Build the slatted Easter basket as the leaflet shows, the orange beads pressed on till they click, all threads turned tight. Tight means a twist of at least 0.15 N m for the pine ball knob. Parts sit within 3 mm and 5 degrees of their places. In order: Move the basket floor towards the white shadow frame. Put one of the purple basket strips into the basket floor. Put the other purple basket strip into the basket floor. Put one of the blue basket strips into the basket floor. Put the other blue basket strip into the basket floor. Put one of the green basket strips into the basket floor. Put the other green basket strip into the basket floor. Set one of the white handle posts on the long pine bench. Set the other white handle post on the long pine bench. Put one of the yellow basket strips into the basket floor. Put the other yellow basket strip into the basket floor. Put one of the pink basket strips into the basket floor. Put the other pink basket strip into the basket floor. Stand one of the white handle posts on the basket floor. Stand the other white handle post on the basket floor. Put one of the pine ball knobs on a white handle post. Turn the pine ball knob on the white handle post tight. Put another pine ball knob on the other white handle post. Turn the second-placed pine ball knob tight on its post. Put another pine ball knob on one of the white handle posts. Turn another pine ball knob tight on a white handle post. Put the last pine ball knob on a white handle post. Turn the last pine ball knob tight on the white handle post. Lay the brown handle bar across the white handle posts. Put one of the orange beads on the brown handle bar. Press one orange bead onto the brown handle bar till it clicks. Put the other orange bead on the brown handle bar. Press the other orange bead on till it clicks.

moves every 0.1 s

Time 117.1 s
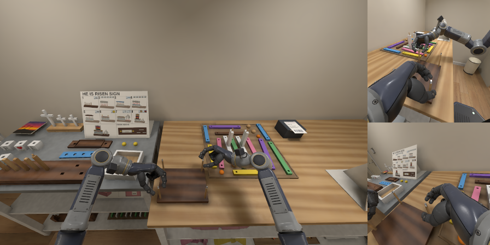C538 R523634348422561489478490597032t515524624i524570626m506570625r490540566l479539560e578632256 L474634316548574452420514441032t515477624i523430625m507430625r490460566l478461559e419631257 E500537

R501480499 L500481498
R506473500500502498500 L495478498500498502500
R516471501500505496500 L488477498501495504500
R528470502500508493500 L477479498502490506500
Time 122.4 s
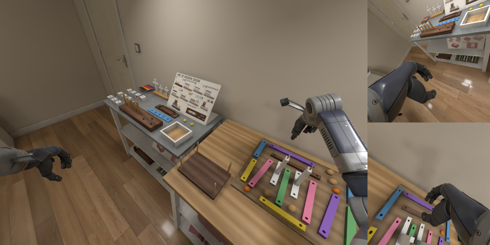C538 R627608365500600500572500570032t515524624i524570626m506570625r490540566l479539560e612589275 L397603315500600500517500402032t515477624i523430625m507430625r490460566l478461559e385608238 E500537

B497492514
hold
hold
hold
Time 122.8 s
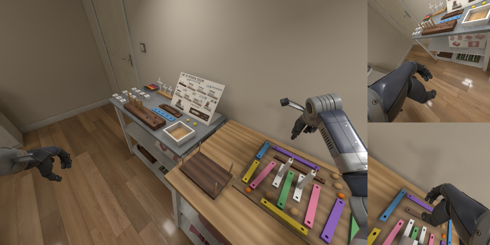C538 R627607365500600500572500570032t515524624i524570626m506570625r490540566l479539560e612589275 L397603315500600500517500402032t515477624i523430625m507430625r490460566l478461559e386608238 E500537

hold
hold
E499500
E484504
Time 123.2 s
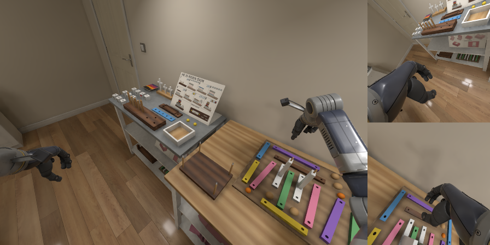C538 R627607365500600500572500570032t515524624i524570626m506570625r490540566l479539560e612589275 L397603314500600500517500402032t515477624i523430625m507430625r490460566l478461559e386608237 E500537

E455511
E422520
E399526
E394527
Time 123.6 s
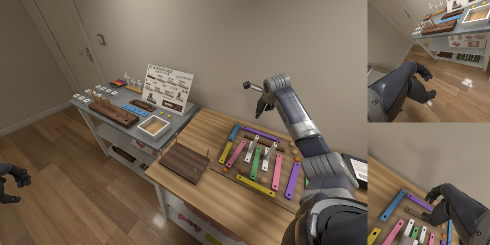C542 R585606395500600500550500587032t515524624i524570626m506570625r490540566l479539560e595588304 L377601284500600500543500410032t515477624i523430625m507430625r490460566l478461559e387606207 E484541

E409523
E441515
hold
hold
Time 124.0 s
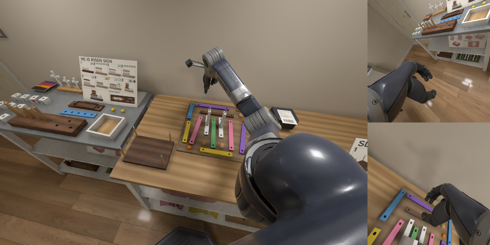C546 R529604414500600500521500598032t515524624i524570626m506570625r490540566l479539560e566586331 L365599244500600500569500428032t515477624i523430625m507430625r490460566l478461559e399605174 E466546

hold
hold
hold
hold
R504506503
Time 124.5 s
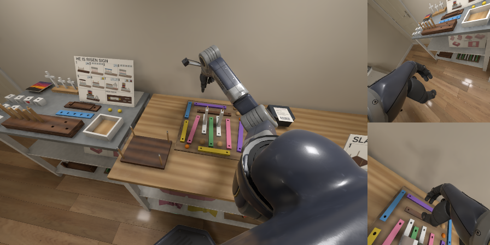C547 R527604415500600500520500598032t515524624i524570626m506570625r490540566l479539560e565586332 L365599243500600500570500428032t515477624i523430625m507430625r490460566l478461559e400604173 E466546

R509516508
R517528515
R522538521500499500500
R525544524
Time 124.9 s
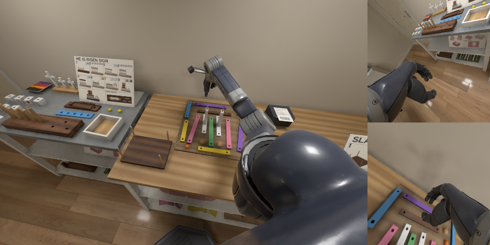C547 R533615421500600500519500598032t515524624i524570626m506570625r490540566l479539560e565589330 L365599243500600500570500428032t515477624i523430625m507430625r490460566l478461559e400604173 E466546

R526546525
R524543523e493503502
R519537518e493500503
R513524512
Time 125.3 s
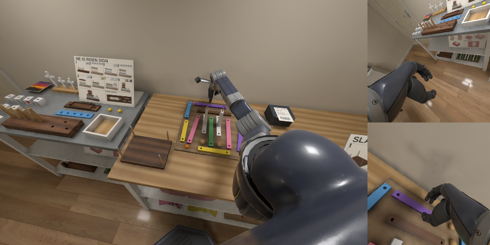C547 R543634431500600499519501598032t515524624i524570626m506570625r490540566l479539560e562591331 L365599243500600500570500428032t515477624i523430625m507430625r490460566l478461559e399604173 E466546

R507513506
R502505502
hold
hold
hold
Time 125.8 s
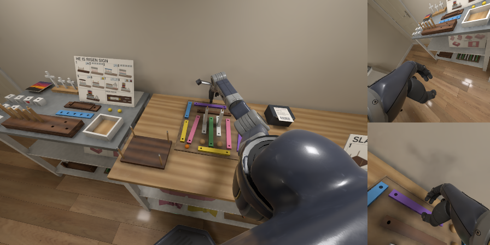C547 R545638433500600500519500598032t515524624i524570626m506570625r490540566l479539560e561591331 L365599243500600500570500428032t515477624i523430625m507430625r490460566l478461559e400604173 E466546

hold
R500505499500499500500
R500511499
R499516499
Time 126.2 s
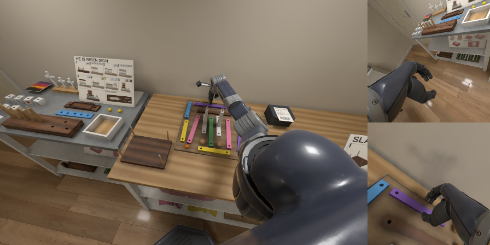C547 R545642433500600500518500598032t515524624i524570626m506570625r490540566l479539560e560592331 L365599243500600500570500428032t515477624i523430625m507430625r490460566l478461559e399604173 E466546

R499518499
R500516499
R500512498
R500508499
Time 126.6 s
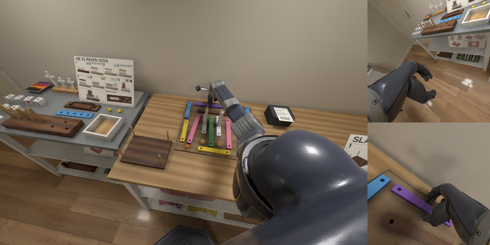C547 R545648433500600500518500598032t515524624i524570626m506570625r490540566l479539560e558594330 L365599243500600500570500428032t515477624i523430625m507430625r490460566l478461559e400604173 E466546

R500505499
R500502499
hold
hold
Rt500504501i500494500m500495500
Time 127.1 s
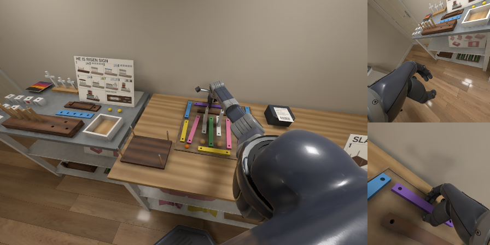C547 R545649433500600500518500598032t515524624i524570626m506570625r490540566l479539560e558595331 L365599243500600500570500428032t515477624i523430625m507430625r490460566l478461559e400604173 E466546

hold
Rt500504500i500493500m500495500
Rt500506500i500493500m500495500
Rt500506500i500493500m500495500
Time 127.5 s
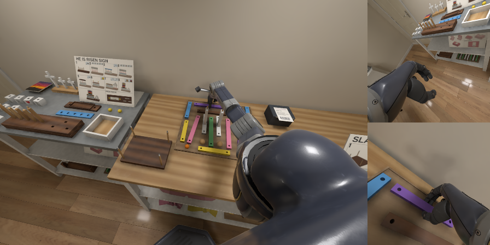C547 R545649433500600500518500598022t515527625i524563626m506564626r490540566l479539560e558595331 L365599243500600500570500428032t515477624i523430625m507430625r490460566l478461559e400604173 E466546

Rt500501500i499498500m500495500
Rt501509497i499495498m500497498r500500499l500500499
Rt502518494i498491496m499494496r500500497l500500498
Rt502525492i498488496m499491496l501500497
Rt502523492m499491496r500500497
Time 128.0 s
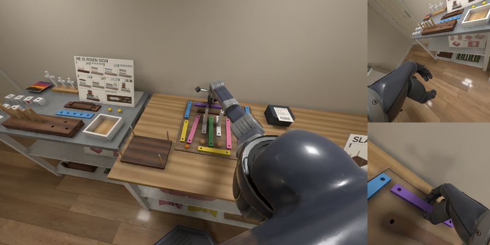C547 R545649433500600500518500598019t515529624i524562626m506563625r490540563l479539557e558595331 L365599243500600500570500428032t515477624i523430625m507430625r490460566l478461559e400604173 E466546

R500497498t502522493i498488496r500500497l501501497
R500491497500499501500m500490496
R496481494500495501500r500500497l500500498
R489471488500490500500r500501497l500500498
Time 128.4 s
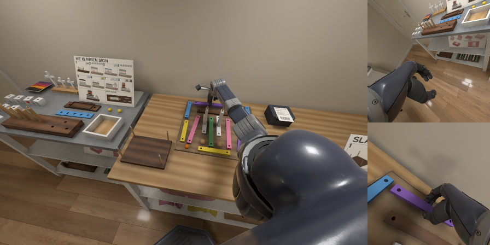C547 R543644431499600500513500599019t514529624i524562626m506563625r490540560l479539554e560595329 L365599243500600500570500428032t515477624i523430625m507430625r490460566l478461559e399604173 E466546

R482464480500484500500e518501491
R477460473500478500500t503522493r500501497l500501498e520501490
R474458469500474500500e516500492
R472459468500473500500e512497495
